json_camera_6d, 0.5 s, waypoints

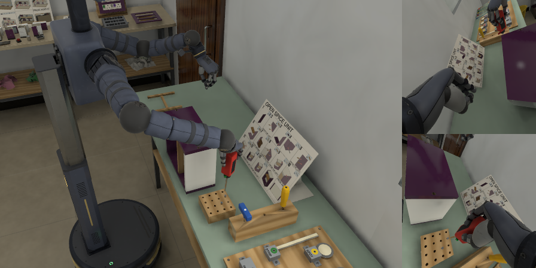R 94 98 1417, -4 75 66, 36 -61 71, 26, tips 12 23 125, 21 56 124, 4 73 127, -12 69 122, -29 64 110. L 29 -226 1689, -3 78 62, -80 -39 46, 0, tips 14 -39 119, 25 -50 126, 4 -48 125, -10 -44 54, -22 -43 49. Base. Camera 2086, 1 -78 -63
{"right": {"position": [0.094, 0.098, 1.417], "rotation": [-0.931, -0.271, 0.244, 0.362, -0.607, 0.707], "gripper": 0.026, "thumb": [0.012, 0.023, 0.125], "index": [0.021, 0.056, 0.124], "middle": [0.004, 0.073, 0.127], "ring": [-0.012, 0.069, 0.122], "little": [-0.029, 0.064, 0.110]}, "left": {"position": [0.029, -0.226, 1.689], "rotation": [-0.600, 0.484, -0.637, -0.799, -0.392, 0.455], "gripper": 0.000, "thumb": [0.014, -0.039, 0.119], "index": [0.025, -0.050, 0.126], "middle": [0.004, -0.048, 0.125], "ring": [-0.010, -0.044, 0.054], "little": [-0.022, -0.043, 0.049]}, "base": [0.000, 0.000, 0.000]}

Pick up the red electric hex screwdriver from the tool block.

{"right": {"position": [0.143, 0.074, 1.359], "rotation": [-0.761, -0.448, 0.469, 0.648, -0.500, 0.574], "gripper": 0.012, "thumb": [0.007, 0.052, 0.114], "index": [0.020, 0.060, 0.125], "middle": [0.006, 0.052, 0.119], "ring": [-0.012, 0.062, 0.120], "little": [-0.027, 0.059, 0.109]}, "left": {"position": [0.028, -0.226, 1.689], "rotation": [-0.600, 0.484, -0.637, -0.799, -0.391, 0.456], "gripper": 0.000, "thumb": [0.020, -0.078, 0.094], "index": [0.018, -0.027, 0.112], "middle": [0.003, -0.028, 0.109], "ring": [-0.010, -0.042, 0.057], "little": [-0.021, -0.041, 0.053]}, "base": [0.000, 0.000, 0.000]}
